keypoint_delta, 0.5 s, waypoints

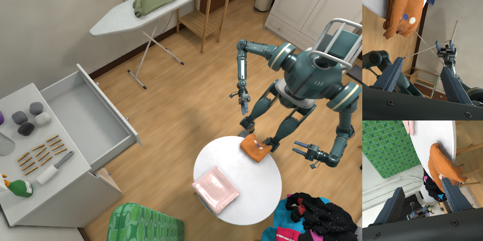R 486 1279 755, 7 29 -95, 6 95 30, 65. L 773 1264 492, -74 35 57, -23 -93 28, 65. Base. Camera 2134, 2 88 47, 100 -2 0

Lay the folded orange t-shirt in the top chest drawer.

R500500500 L500500500 B495544499
